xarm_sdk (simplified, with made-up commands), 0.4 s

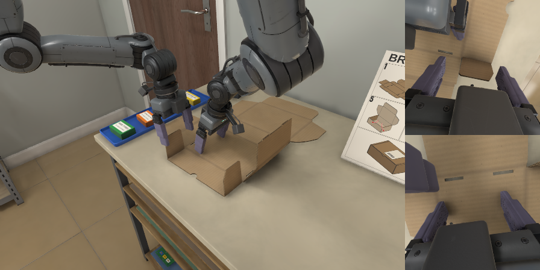R 372 70 19, 1 31 -95, 100 -3 0, 93. L 291 125 71, -2 -14 -99, -100 3 1, 90. Base. Camera -183 -434 560, 59 57 -57, 65 -76 -8
right.set_servo_cartesian([372.2, 69.8, 18.8, -180.0, -18.0, 88.2])
right.set_gripper_position(844)
left.set_servo_cartesian([290.7, 125.5, 71.4, 179.2, -8.0, -91.7])
left.set_gripper_position(810)
base.move(0.0, 0.0, 0.0)

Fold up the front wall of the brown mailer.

right.set_servo_cartesian([381.2, 70.9, 24.8, -180.0, -18.0, 85.8])
right.set_gripper_position(846)
left.set_servo_cartesian([282.3, 130.4, 52.9, 180.1, -8.0, -94.3])
base.move(0.0, -0.1, 0.0)
